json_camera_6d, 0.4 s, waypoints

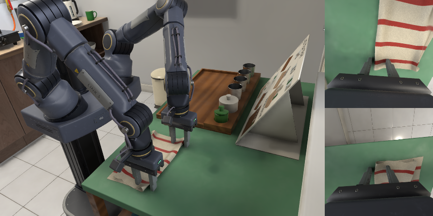R -48 218 735, 8 84 53, -87 -20 45, 41. L 61 116 881, 7 85 52, -87 -21 46, 41. Base. Camera 571, -10 -85 -51
{"right": {"position": [-0.048, 0.218, 0.735], "rotation": [-0.491, 0.495, -0.717, -0.868, -0.204, 0.453], "gripper": 0.041}, "left": {"position": [0.061, 0.116, 0.881], "rotation": [-0.496, 0.486, -0.719, -0.865, -0.206, 0.457], "gripper": 0.041}, "base": [0.000, 0.000, 0.000]}

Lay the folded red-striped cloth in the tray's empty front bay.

{"right": {"position": [-0.046, 0.219, 0.735], "rotation": [-0.491, 0.496, -0.716, -0.867, -0.201, 0.455], "gripper": 0.015}, "left": {"position": [0.063, 0.117, 0.881], "rotation": [-0.495, 0.487, -0.719, -0.865, -0.200, 0.461], "gripper": 0.016}, "base": [0.000, 0.000, 0.000]}
